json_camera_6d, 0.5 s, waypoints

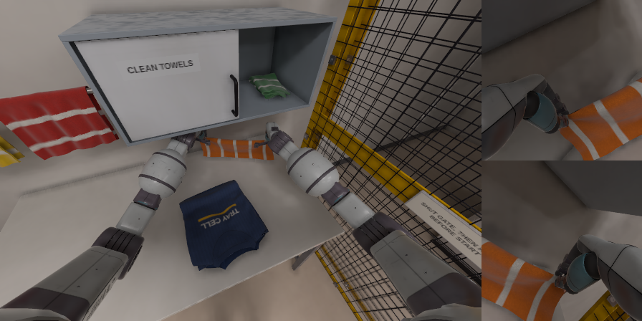R 156 -123 962, 2 28 96, 5 -96 28, 0, tips 22 44 154, 30 64 155, 6 63 155. L -212 -139 975, 2 28 96, -4 96 -28, 0, tips 22 -44 154, 31 -63 155, 5 -62 154. Base. Head 0 46. Camera 764, 0 -69 -72
{"right": {"position": [0.156, -0.123, 0.962], "rotation": [-0.998, -0.044, 0.038, 0.053, -0.959, 0.278], "gripper": 0.000, "thumb": [0.022, 0.044, 0.154], "index": [0.030, 0.064, 0.155], "middle": [0.006, 0.063, 0.155]}, "left": {"position": [-0.212, -0.139, 0.975], "rotation": [0.999, 0.032, -0.034, -0.041, 0.959, -0.279], "gripper": 0.000, "thumb": [0.022, -0.044, 0.154], "index": [0.031, -0.063, 0.155], "middle": [0.005, -0.062, 0.154]}, "base": [0.000, 0.000, 0.000], "head": [-0.002, 0.804]}

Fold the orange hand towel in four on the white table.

{"right": {"position": [0.156, -0.124, 0.961], "rotation": [-0.998, -0.044, 0.037, 0.053, -0.962, 0.269], "gripper": 0.000, "thumb": [0.026, 0.079, 0.139], "index": [0.028, 0.039, 0.144], "middle": [0.007, 0.051, 0.148]}, "left": {"position": [-0.212, -0.142, 0.975], "rotation": [0.999, 0.033, -0.033, -0.041, 0.964, -0.263], "gripper": 0.000, "thumb": [0.025, -0.080, 0.139], "index": [0.028, -0.039, 0.144], "middle": [0.007, -0.051, 0.148]}, "base": [0.000, 0.000, 0.000], "head": [-0.002, 0.804]}
